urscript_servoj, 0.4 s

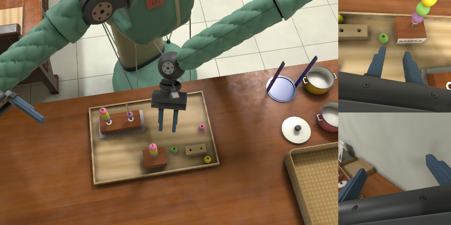R joints 4 73 51 118 -84 60 -5, 561 -606 489, 93 37 -7, 38 -92 14, 110. L joints 120 4 -113 124 -130 54 103, 564 -271 73, 55 -47 -69, -64 -77 0, 33. Torso joints 469. Camera 886 -468 1048, -34 22 -91, 56 83 -1
servoj([0.0621, 1.2771, 0.8988, 2.0645, -1.4633, 1.0474, -0.0895]) # right
rq_move(0) # right
servoj([2.0882, 0.0766, -1.9671, 2.1643, -2.2766, 0.9464, 1.7897]) # left
rq_move(178) # left
set_torso([0.469])

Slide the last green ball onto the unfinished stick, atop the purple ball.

servoj([0.0623, 1.2761, 0.9001, 2.0654, -1.4635, 1.0487, -0.0895]) # right
servoj([2.0586, 0.0806, -2.0019, 2.0618, -2.2523, 0.8694, 1.7000]) # left
